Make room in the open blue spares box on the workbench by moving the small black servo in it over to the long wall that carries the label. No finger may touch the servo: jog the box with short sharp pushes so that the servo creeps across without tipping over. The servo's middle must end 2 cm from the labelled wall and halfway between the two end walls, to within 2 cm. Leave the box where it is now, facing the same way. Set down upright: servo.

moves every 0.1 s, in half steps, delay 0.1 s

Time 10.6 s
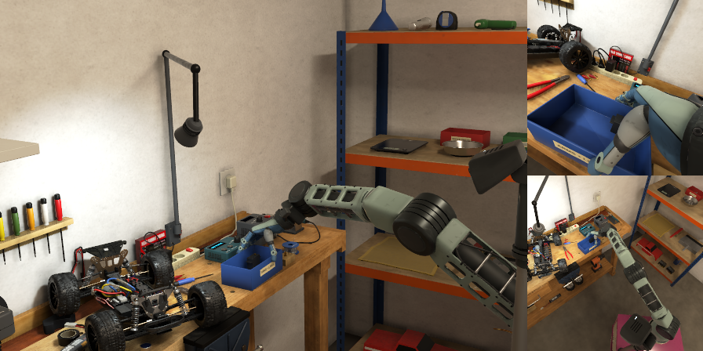C515 R488667674472588462414495551080t514482599i518590604m503589605r489589602l476594581e588620598

R499498477t498510503i499484504e498494483
R483498557e481548551
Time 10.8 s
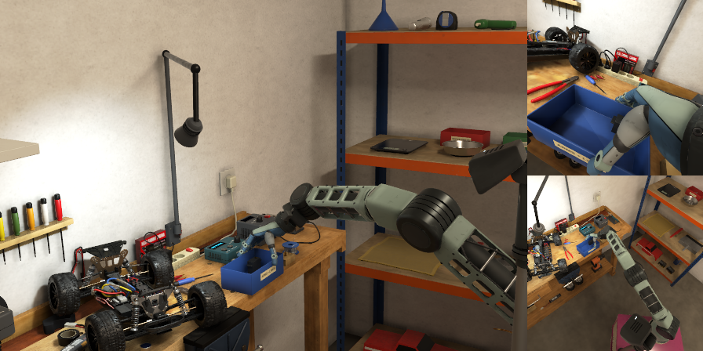C515 R489667665472588462414494550080t514482600i518590604m503589606r489588602l476594582e590615590

R487500561t496512503i500483504m501495500r501494501
R497500515t496513503i499481504r501493502
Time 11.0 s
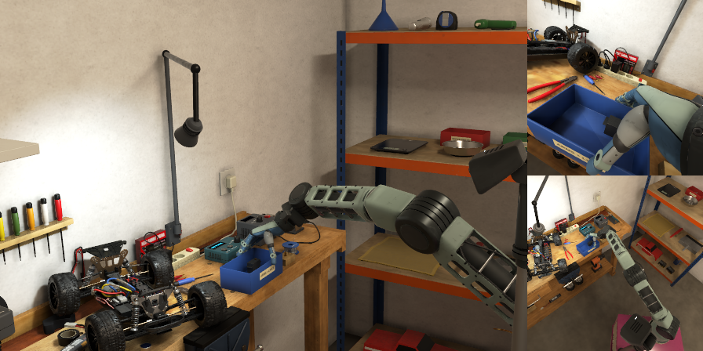C515 R487667671472588462414494550080t515482600i518590604m503589606r489588602l476594582e588619595

R514500456
R522500425i499480505m500493501
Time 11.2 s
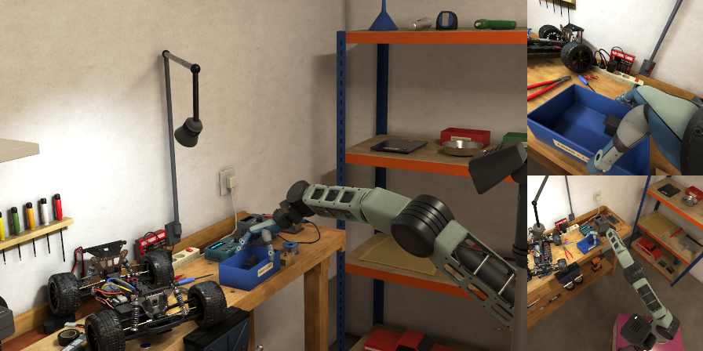C515 R486667673473588462413495550080t514482600i518590604m504589605r490588601l476594582e587621598

R506500479
R485498556e479548550
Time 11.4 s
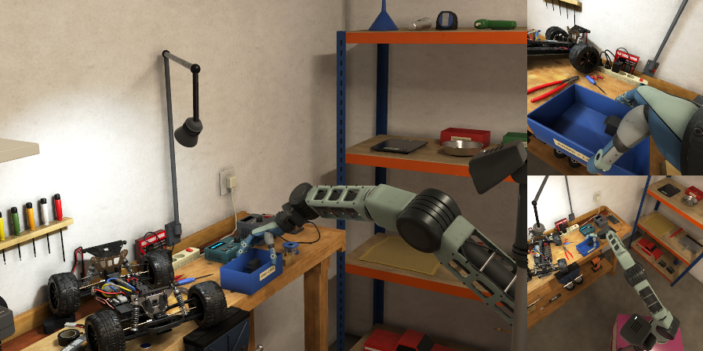C515 R489667665472588462414494550080t514483600i518590604m504589605r490589602l476594582e590615591

R486500560t495512503
R496500514
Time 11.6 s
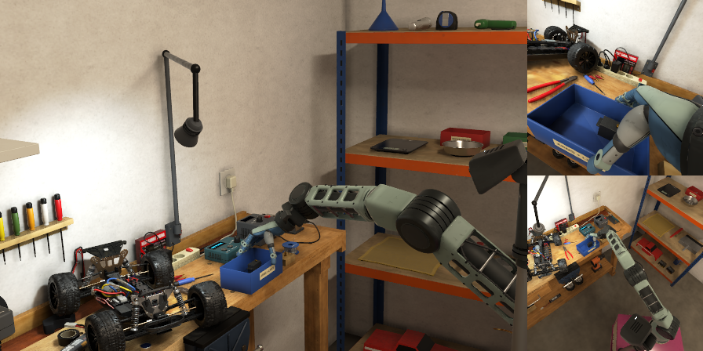C515 R487667671472588462414494550080t514483600i518590604m503589605r490589602l476594582e588619596

R513500457
R522500425
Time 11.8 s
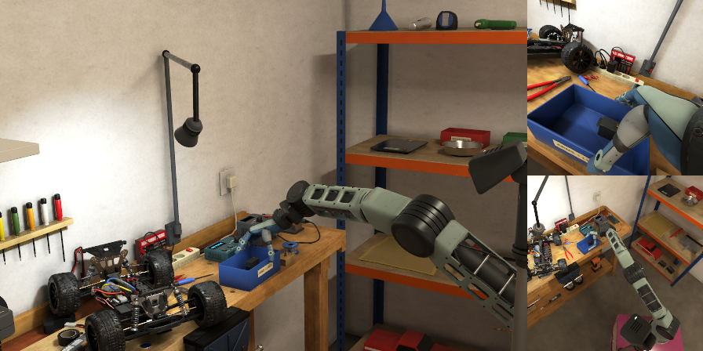C515 R486667673472588462413494550080t514482600i518590604m503589605r490589602l476594582e587621598

R507500481
R486500557i499479504e479548550
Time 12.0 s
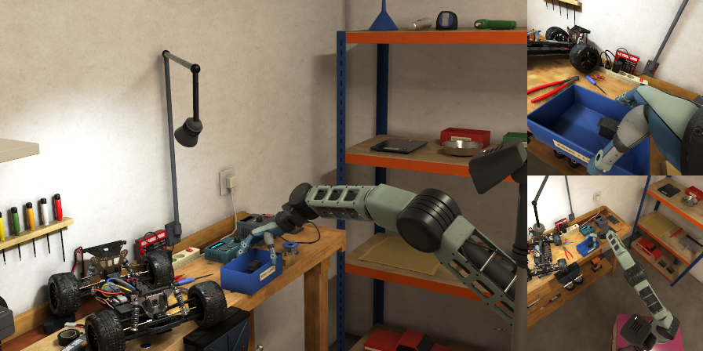C515 R488667665472588462414494550080t514482600i518590604m503589605r490588602l476594582e590615591

R486500563
R494500524
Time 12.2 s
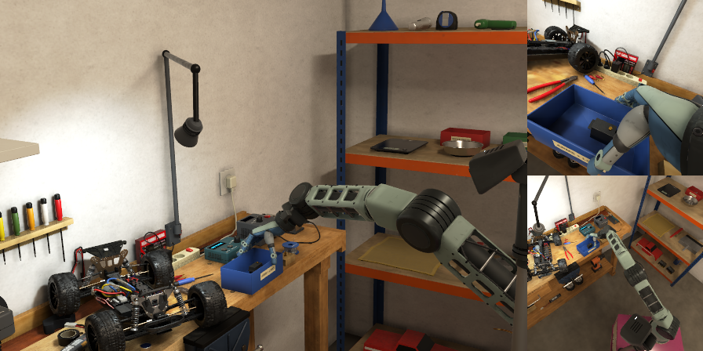C515 R487667671472588462414494550080t514482600i519589604m503588606r490588602l476594582e588619595

R500500503
hold
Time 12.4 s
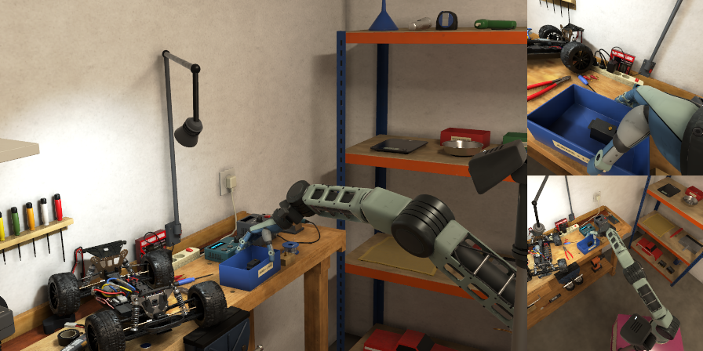C515 R486667674473588462413495550080t514482600i519589604m504588606r490588602l476594582e587621598

R505500493
R523500459
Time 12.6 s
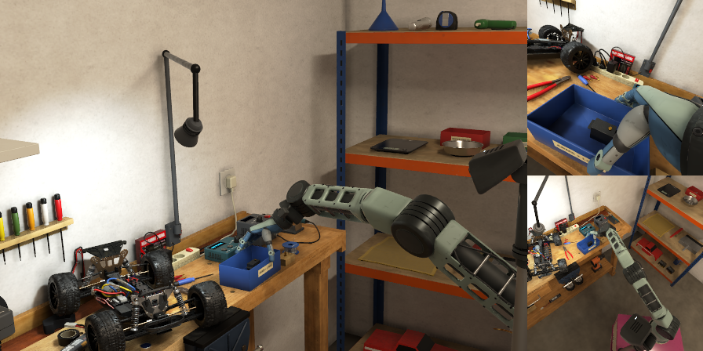C515 R487667673473588462413495550080t514482600i519589604m504588606r490588602l476594582e587621598

R533500434
R507500486
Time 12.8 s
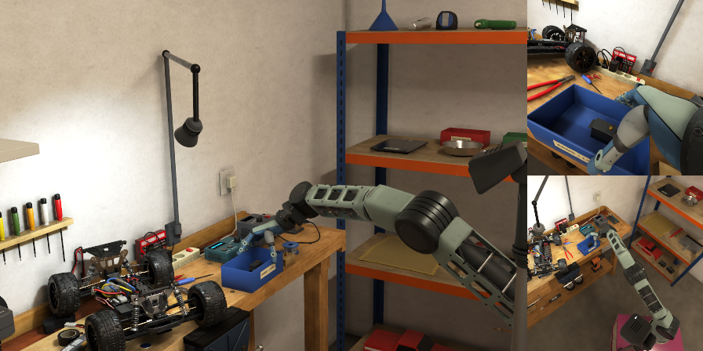C515 R489667668472588462414494550080t514482600i518589604m503589606r490588602l476594582e589618595

R475500559e473558555
R475500559
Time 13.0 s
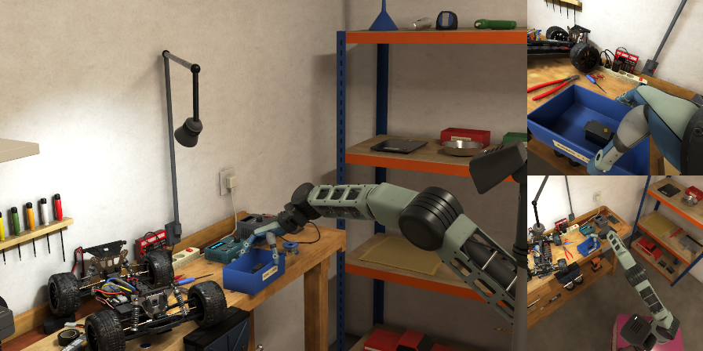C515 R489667670472588462414495550080t514482600i519589604m503588606r490588602l476594582e590615592

R493500514t496513503i499478504m501494501r500492502
R521500458
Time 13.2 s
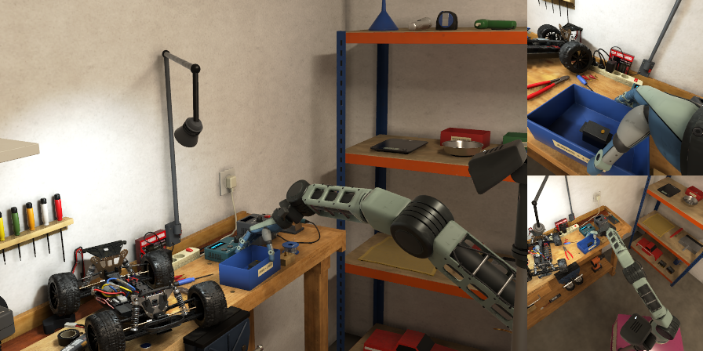C515 R486667675473588462413495550080t514482600i519589604m504589606r490588602l476594582e587622599

R535500427
R511500480
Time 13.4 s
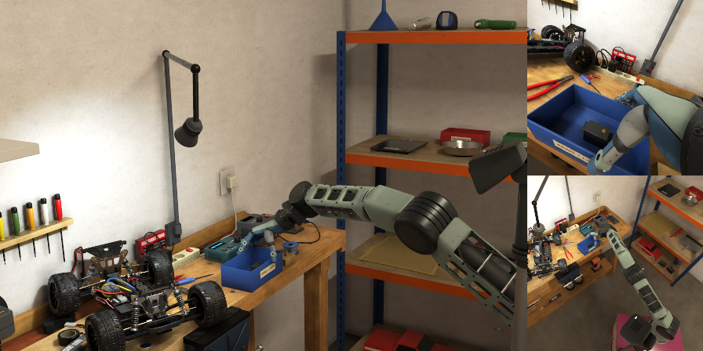C515 R489667669472588462414494550080t514482600i519589604m504589606r490588602l476594582e588619596

R480500557i498479504e478552551
R479500561
